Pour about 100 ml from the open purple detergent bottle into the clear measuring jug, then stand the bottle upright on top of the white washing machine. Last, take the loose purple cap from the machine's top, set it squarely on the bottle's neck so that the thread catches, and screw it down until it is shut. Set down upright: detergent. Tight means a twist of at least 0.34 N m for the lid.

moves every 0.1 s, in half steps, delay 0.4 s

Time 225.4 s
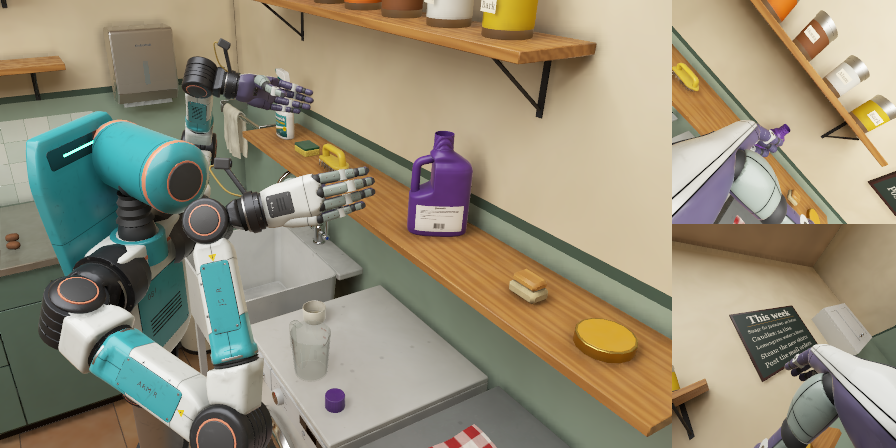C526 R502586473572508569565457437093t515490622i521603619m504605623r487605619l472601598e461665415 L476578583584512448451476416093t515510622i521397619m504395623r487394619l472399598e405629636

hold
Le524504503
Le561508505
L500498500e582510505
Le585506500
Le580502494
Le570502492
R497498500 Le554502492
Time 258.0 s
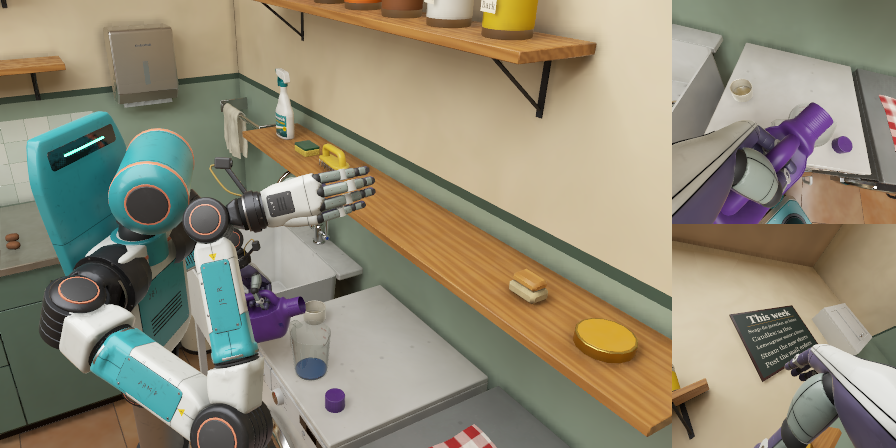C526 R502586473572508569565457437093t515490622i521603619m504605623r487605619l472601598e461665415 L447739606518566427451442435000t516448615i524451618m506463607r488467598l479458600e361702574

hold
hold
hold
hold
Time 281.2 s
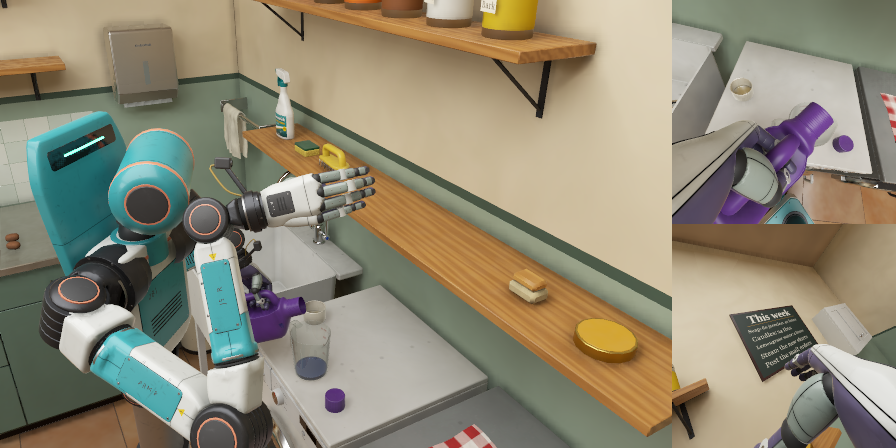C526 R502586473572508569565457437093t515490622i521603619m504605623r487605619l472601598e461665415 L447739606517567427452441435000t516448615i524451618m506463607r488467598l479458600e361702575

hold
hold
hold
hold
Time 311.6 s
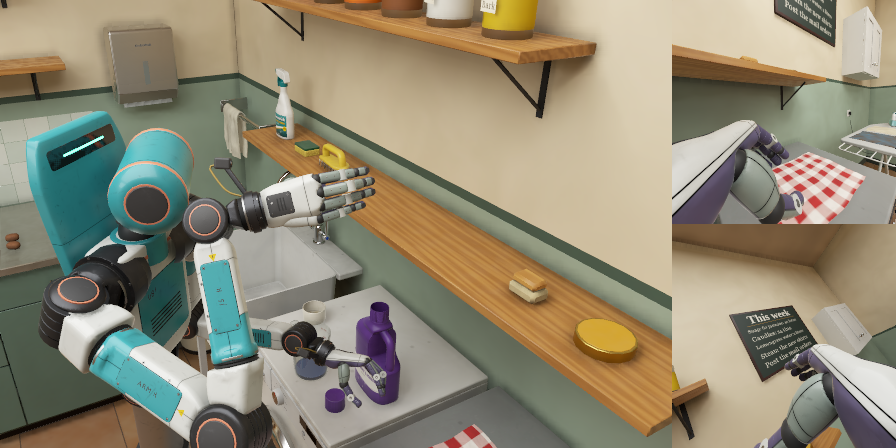C526 R502586473572508569565457437093t515490622i521603619m504605623r487605619l472601598e461665415 L519744520538570440408536485045t514482622i521422623m504422623r487421619l472420607e402722572

L464536591532474530500e492498499
L465526585528474527500e494500499
L467516576525476522500e494500499
L471510564519478517500e494498499
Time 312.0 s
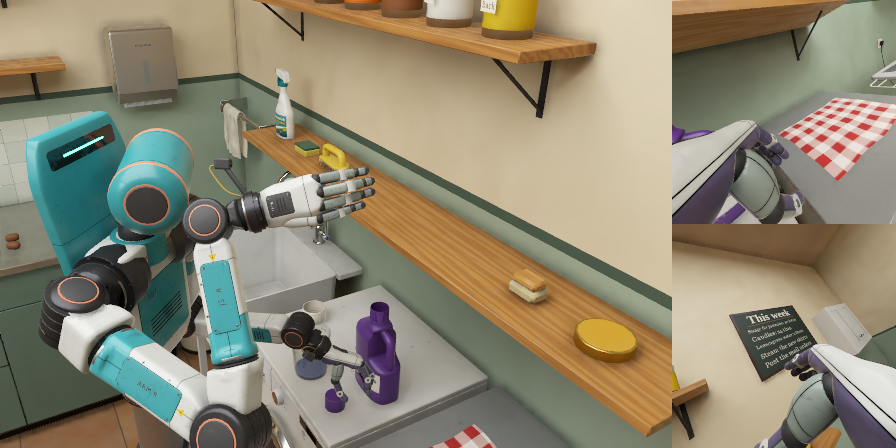C526 R502586473572508569565457437093t515490622i521603619m504605623r487605619l472601598e461665415 L512759541521593469404514477045t514482622i521422623m504422623r487421619l472420607e399722573

L473506552516480513500e496498499
L479504539512484510500e498500500
L486502526509490508500
L494500513506496503500
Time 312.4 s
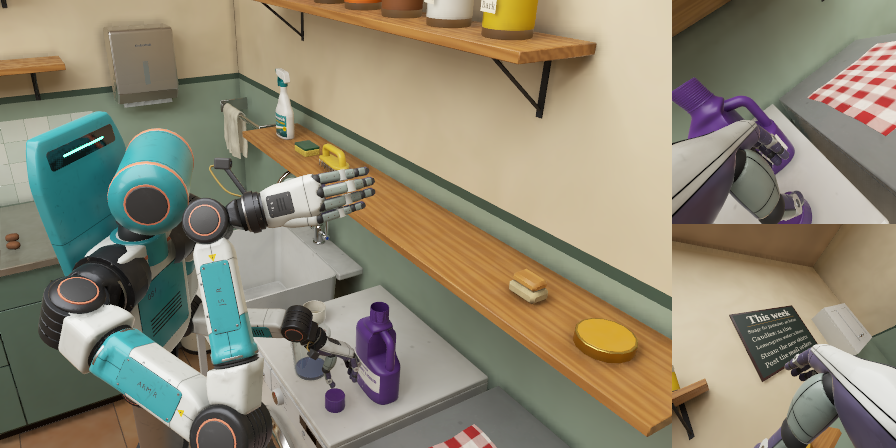C526 R502586473572508569565457437093t515490622i521603619m504605623r487605619l472601598e461665415 L504765560507599491408502460045t514482622i521422623m504422623r487421619l472420607e397722573

L497498506
hold
hold
L500500498
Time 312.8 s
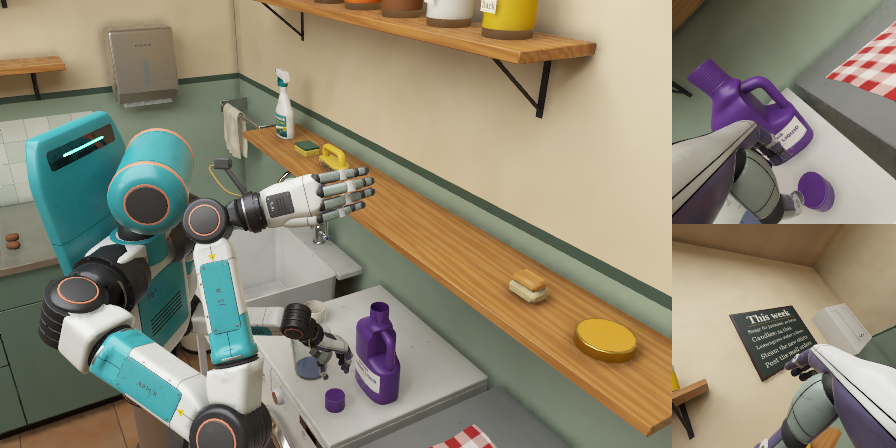C526 R502586473572508569565457437093t515490622i521603619m504605623r487605619l472601598e461665415 L499766568500600499413500451045t514482622i521422623m504422623r487421619l472420607e396721573

Lt500502500i501498500m500499500
Lt500508501i501491500m500495501r500506499l500502500
Lt500517501i502482498m501486501r501523492l502515500
Lt501523500i502478496m501478500r502539476l506534491
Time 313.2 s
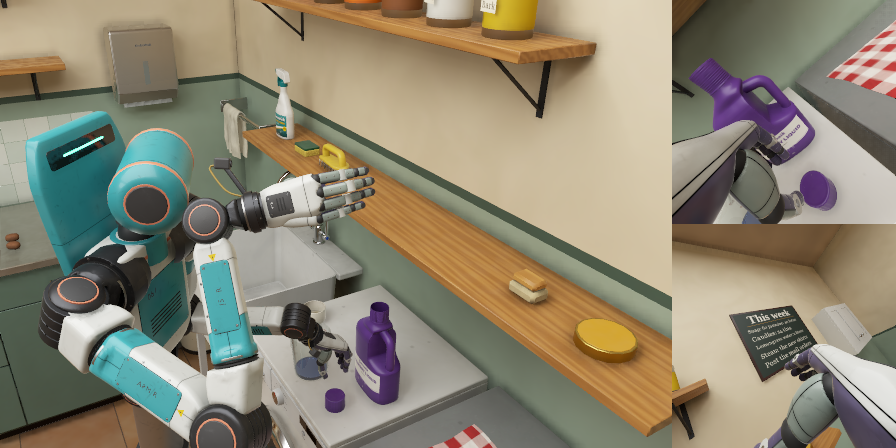C526 R502586473572508569565457437093t515490622i521603619m504605623r487605619l472601598e461665415 L499765569500600500413500451045t514482622i521422623m504422623r487421619l472420607e396721573

Lt501520499i502483496m502478499r503536467l508543473
Lr503524471l507531467
Lr501509485l504515476
Lr501502495l502504486
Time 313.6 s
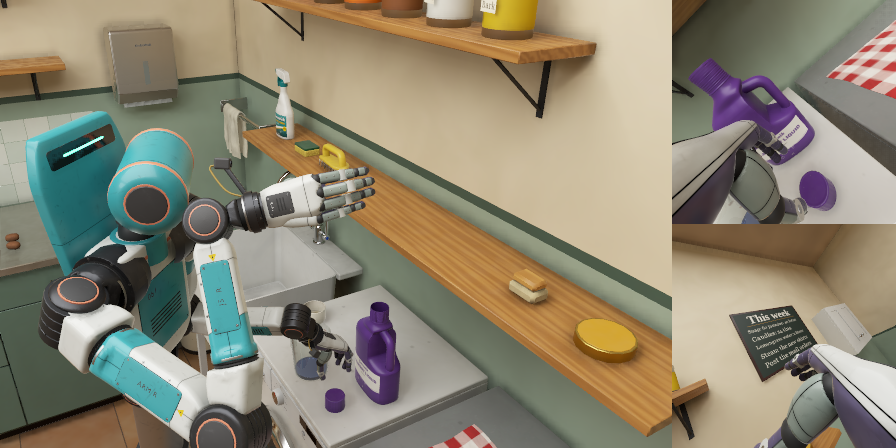C526 R502586473572508569565457437093t515490622i521603619m504605623r487605619l472601598e461665415 L499766569500600500413500451067t514493623i522410622m505413624r488436615l473428607e396721573

Lr500502494
L500508500t500496500i500503501m500504500l501500496e502498511
L498524502t500493500i500506502m500508500l501500498e506494525
L497540504500498500500t500490500i500509503m500510500e504494523
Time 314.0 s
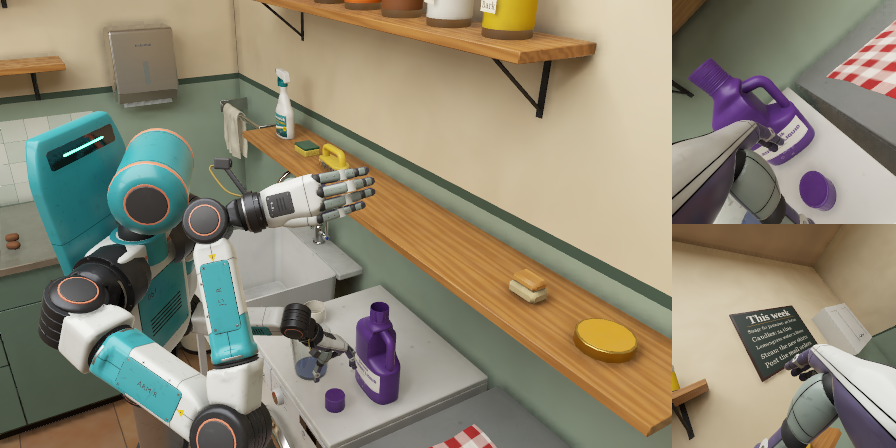C526 R502586473572508569565457437093t515490622i521603619m504605623r487605619l472601598e461665415 L499766569500600500413500451093t515510622i524397619m506395623r491467584l481467576e396721573

L498552502t500494501i500502501m500503501r500501498
L498560500t500476500i500512503m500513500r501501496l501501497
L496562499t500499500i500497500m500502500r500500499l500500501e505502497
L498554502t500502499i500499500e509500506
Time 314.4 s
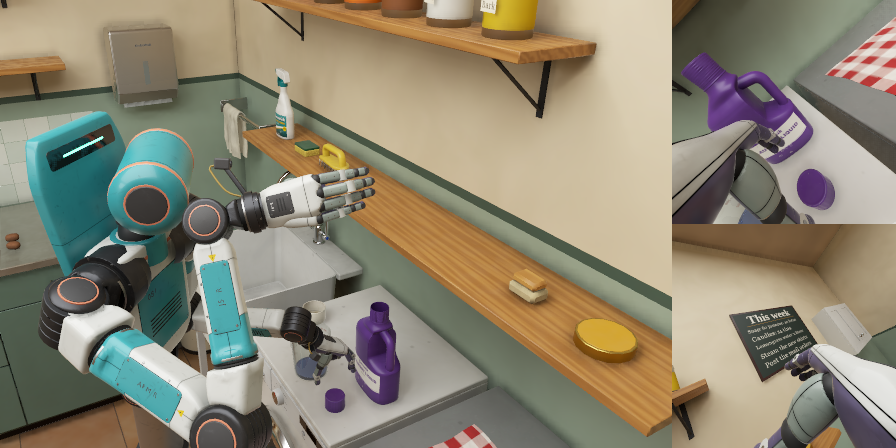C526 R502586473572508569565457437093t515490622i521603619m504605623r487605619l472601598e461665415 L499769569500600500413500451089t515505622i524401620m506401623r491468579l482468571e397721575

L500542502500500500500t500505499i500501500m500499499l500499502e510502502
L498532500t500504499i500502500m500498499e508502501
L498524500m500499500e507500507
L500518500i500499500e507498507
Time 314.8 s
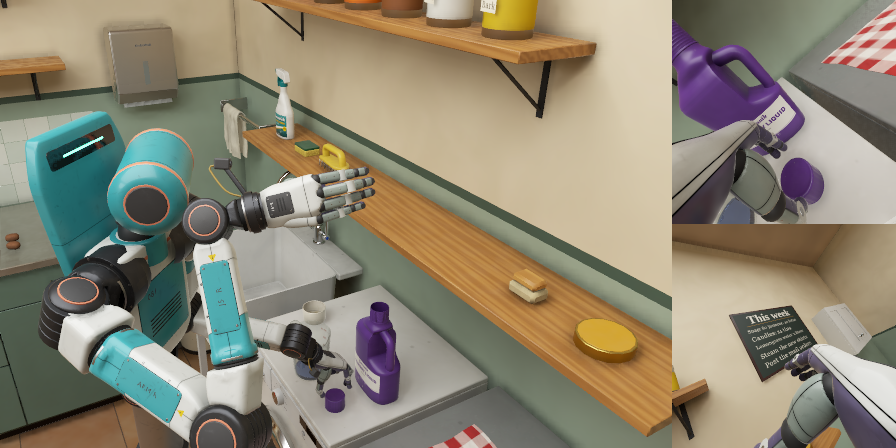C526 R502586473572508569565457437093t515490622i521603619m504605623r487605619l472601598e461665415 L499783569500600500413500450069t515492623i524406622m506409623r491469577l482468569e397721575

L500514500
L500508500
hold
hold
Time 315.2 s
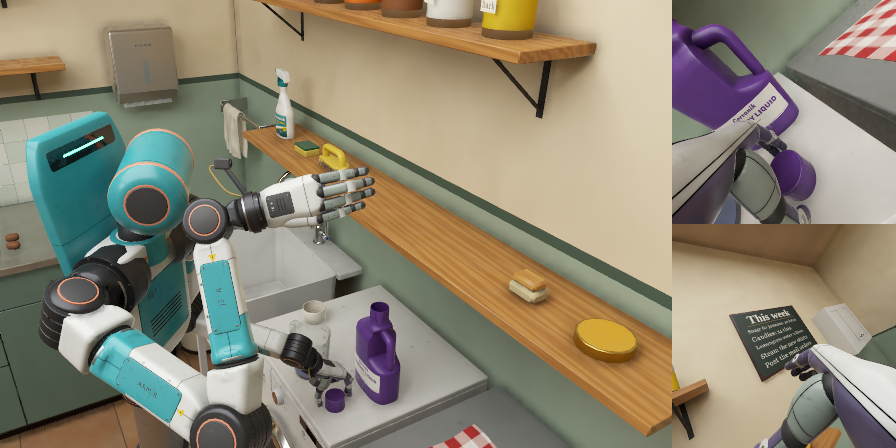C526 R502586473572508569565457437093t515490622i521603619m504605623r487605619l472601598e461665415 L499789569500600500413500450076t515498622i524407622m506406623r491468578l482468570e399721577

hold
hold
Lt500497500i500504501m500504500
Lt500495500i500505501m500505500
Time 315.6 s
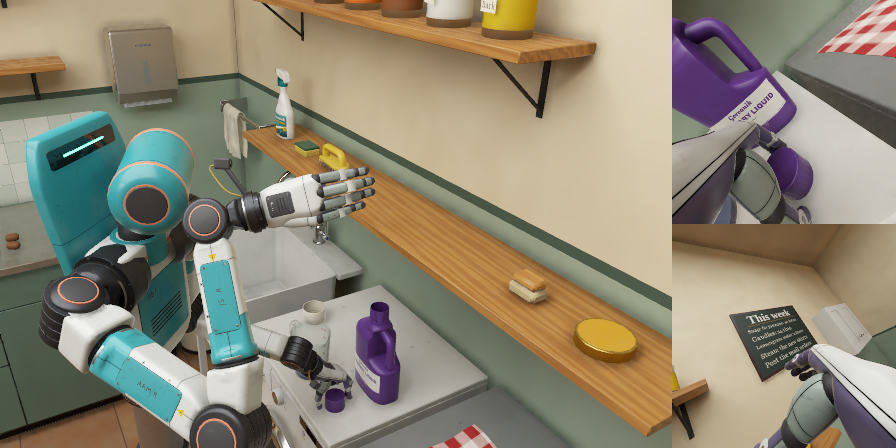C526 R502586473572508569565457437093t515490622i521603619m504605623r487605619l472601598e461665415 L499791569500600500413500450077t515499622i524406622m506406623r491468578l482468570e400721577

Li500505501
Lt500496500i500505500m500505500
Lt500497500i500503500m500505500
Lt500497500i500504500m500505500
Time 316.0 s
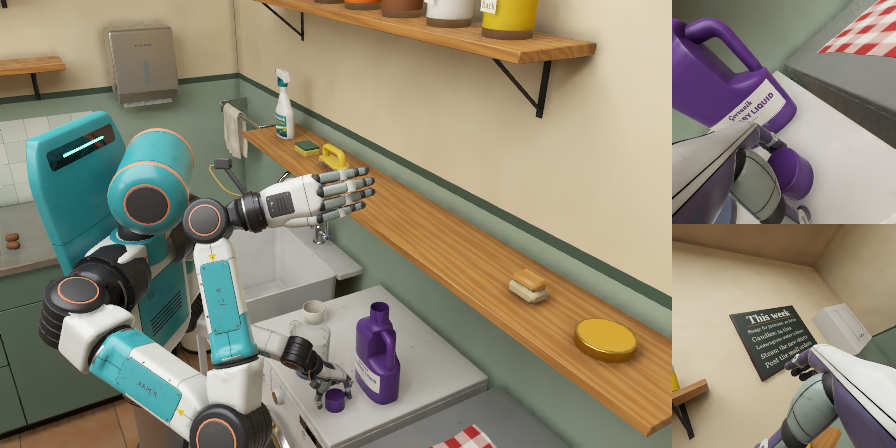C526 R502586473572508569565457437093t515490622i521603619m504605623r487605619l472601598e461665415 L499791569500600500413500450074t515497622i524408622m506408623r491468578l482468570e400721577

Li500505500m500505500
Lt500497500i500505500m500505500
Lt499497500i500505500m500505500
Lt499496500i500505500m500505500
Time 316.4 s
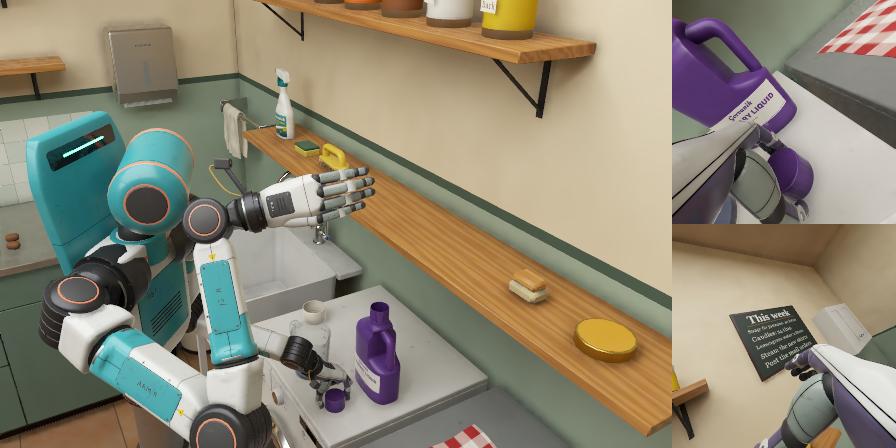C526 R502586473572508569565457437093t515490622i521603619m504605623r487605619l472601598e461665415 L499791569500600500413500450063t515492622i524414623m506414623r491468578l482468570e400721577

Lt500496500i500505500m500505500
Lt500499500i500501500m500501500
Lt502481497i499509500m500509498r500501497l501500499
Lt503464490i498518498m499518495r500501496l501501496
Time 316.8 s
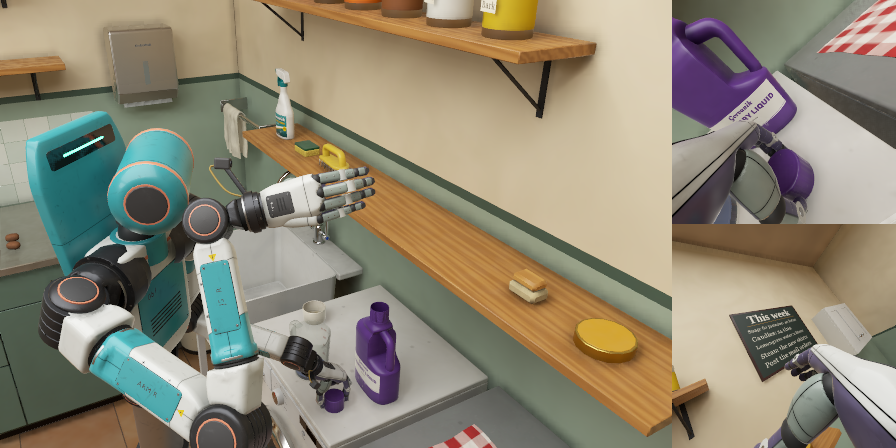C526 R502586473572508569565457437093t515490622i521603619m504605623r487605619l472601598e461665415 L499791569500600500413500450055t515489622i524419623m506420623r491468578l482468570e400721577

Lt504454483i498525496m499524492l502501496
Lr500501496l502501496
Lt504455482i498526494m500525491r500501496l502500496
Lr500501496l501501496
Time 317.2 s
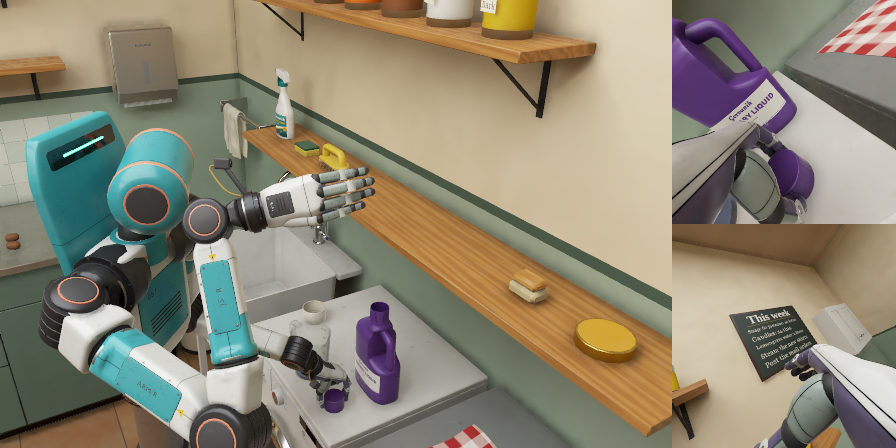C526 R502586473572508569565457437093t515490622i521603619m504605623r487605619l472601598e461665415 L499791569500600500413500450051t515488622i524421623m506421623r491469578l482468569e400721577

Li497526495r500501496l501501496
Lr500501496l501501496
hold
L500492500r500501496l500500498
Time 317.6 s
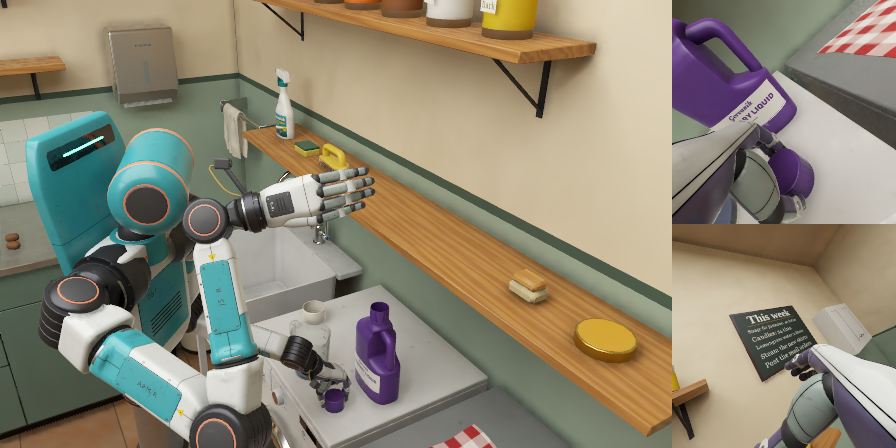C526 R502586473572508569565457437093t515490622i521603619m504605623r487605619l472601598e461665415 L499791569500600500413500450049t515486622i524421623m506422623r491470573l483469564e400721577

L500480500500498500500
L500460502500496500500r500500496l500499499
L500442502500494500500r500500496l500499499
L502424502500486500500
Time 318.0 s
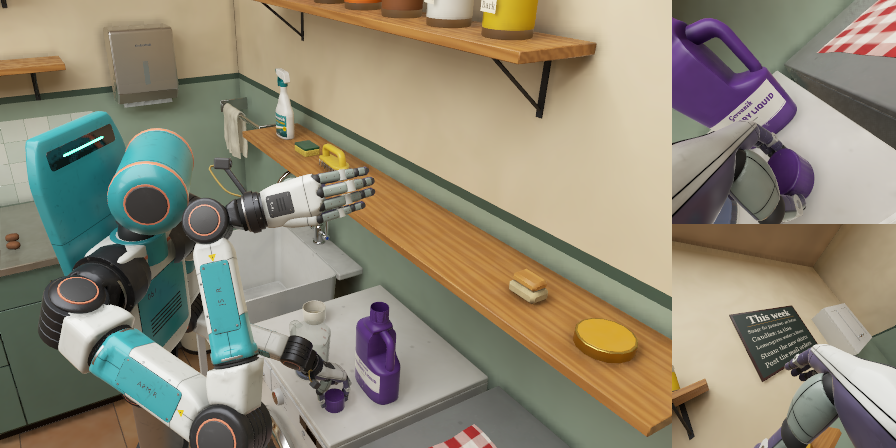C526 R502586473572508569565457437093t515490622i521603619m504605623r487605619l472601598e461665415 L499791569500600500413500450049t515486623i524421623m506422623r492471570l484470559e400721577

L506408503500478500500
L510398504500472500500r500500497e522508490
L509396506500470502500e538506504
L509394506502470502500e548506504
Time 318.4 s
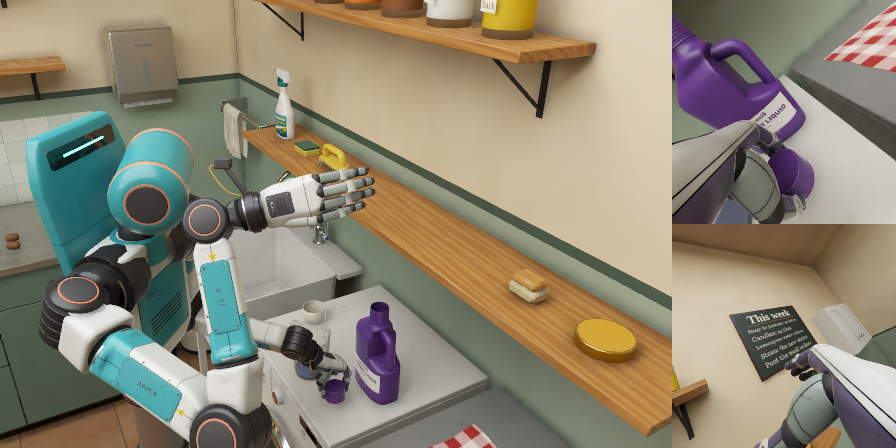C526 R502586473572508569565457437093t515490622i521603619m504605623r487605619l472601598e461665415 L499780569500600500416500446049t515486623i524421623m506422623r492471566l483469557e398720577

L509394506502470500500e555510489
L511394506500470500500e564512478
L511396506500470502500e575510476
L513400508500470502500e585506468
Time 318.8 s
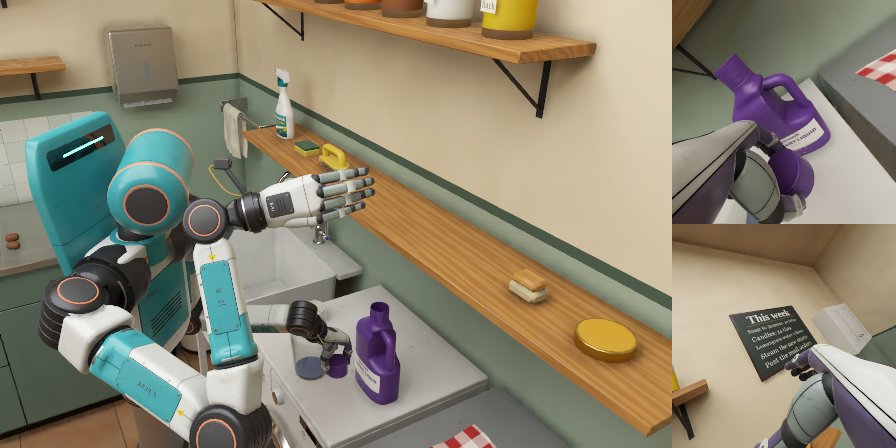C526 R502586473572508569565457437093t515490622i521603619m504605623r487605619l472601598e461665415 L501758570500600500429500430049t515486623i524421623m506422623r492471565l483469557e402722575

L518404511500466500500e588510409
L522418514502464500500e589506359
L524440514502464502500e587492367
L528458517502464502500e581480402
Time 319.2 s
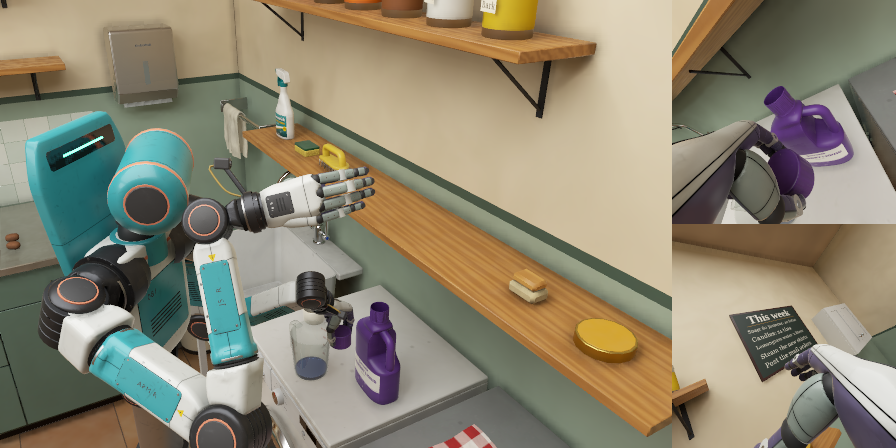C526 R502586473572508569565457437093t515490622i521603619m504605623r487605619l472601598e461665415 L503735572500600500447500415049t515486623i524421623m506422623r492471565l483469557e416724572

L531470521502464500500e574472433
L533474524502464500500e569470453
L529476521502468500500e563468464
L524478514500474500500e551472474
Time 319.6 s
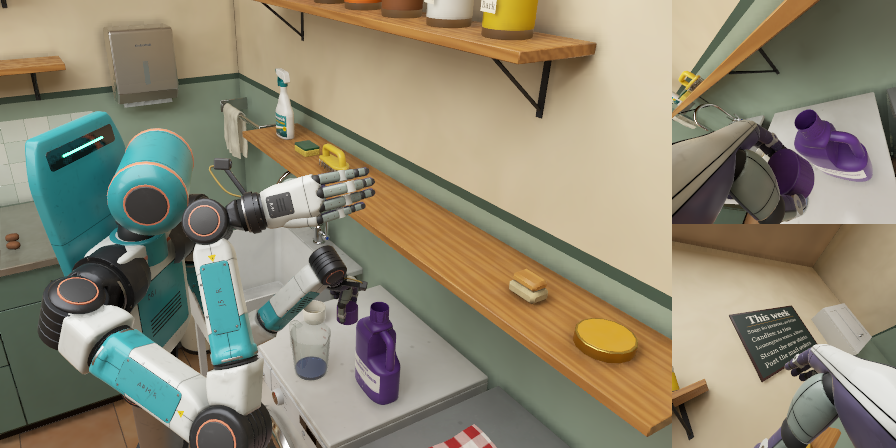C526 R502587472572508569565457437093t515490622i521603619m504605623r487605619l472601598e461665415 L507719575500600499471499404049t515486623i524421623m506422623r492471565l483469557e435724548

L518484511500480500500e539478482
L509490510502486500500e522486490
L503496505
L500498500
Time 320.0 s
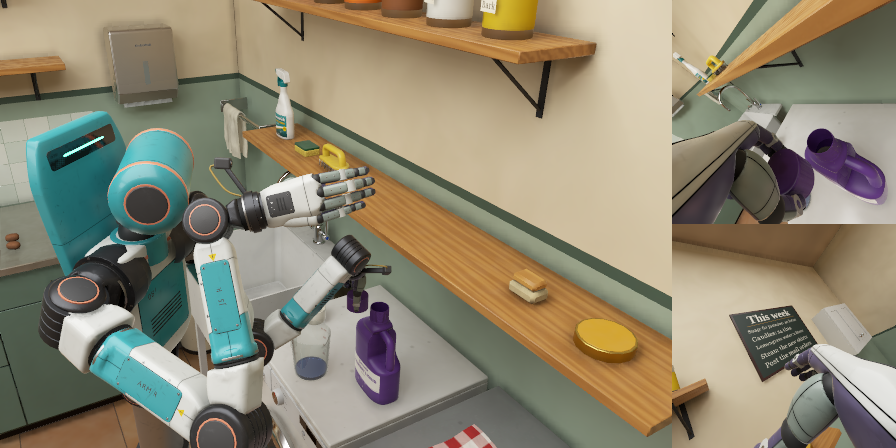C526 R502586473572508569565457437093t515490622i521603619m504605623r487605619l472601598e461665415 L514713580500600500497500400049t515486623i524421623m506422623r492471565l483469557e451718536

hold
hold
L505502505
L516504511e509500518
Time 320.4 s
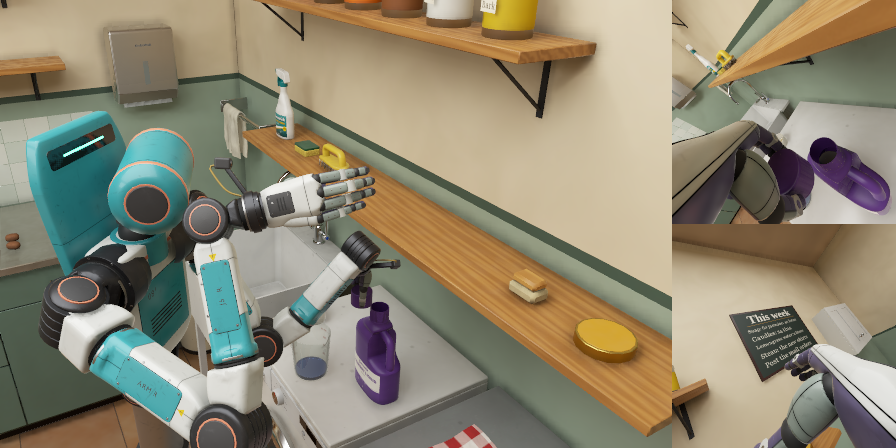C526 R502586473572508569565457437093t515490622i521603619m504605623r487605619l472601598e461665415 L516712581499600500505500400049t515486623i524421623m506422623r492471565l483469557e456714534

L528506517e515498531
L536508524e521494530
L540510527e523490522
L538512525
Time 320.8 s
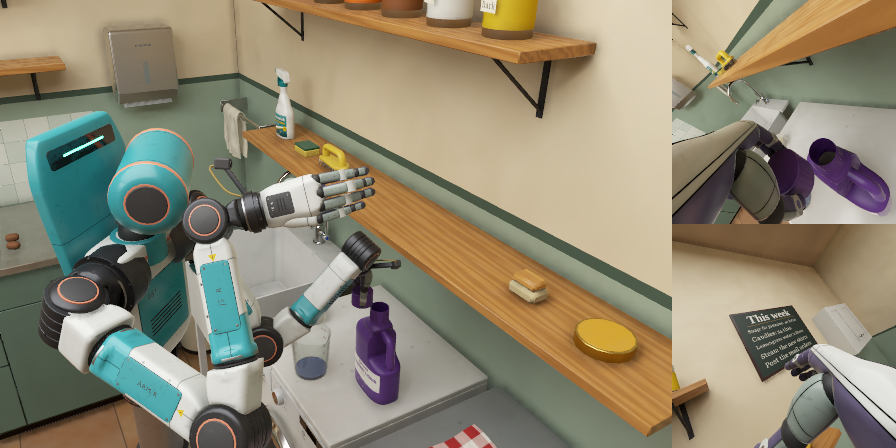C526 R502586473572508569565457437093t515490622i521603619m504605623r487605619l472601598e461665415 L517712581499600500505500400049t515486623i524421623m506422623r492471565l483469557e457714534

L531512519
L520514512
L509514506
L504510503
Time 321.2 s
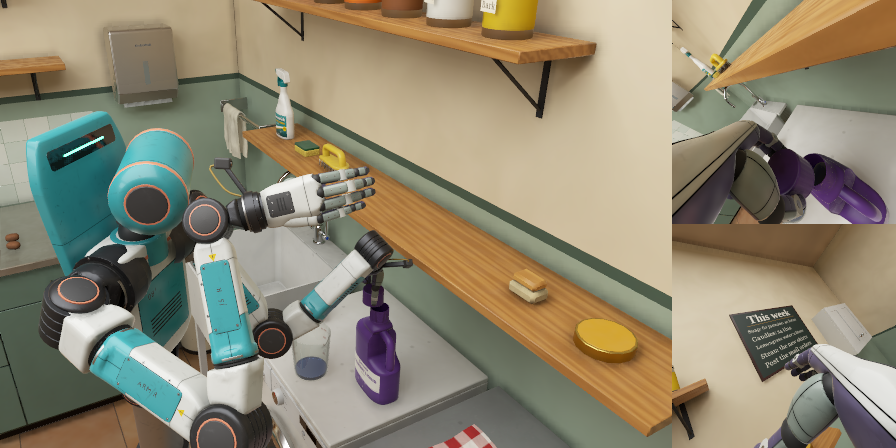C526 R502586473572508569565457437093t515490622i521603619m504605623r487605619l472601598e461665415 L525714587499600500505500400049t515486623i524421623m506422623r492471565l483469557e461713540

L500506502
hold
L500500500
hold
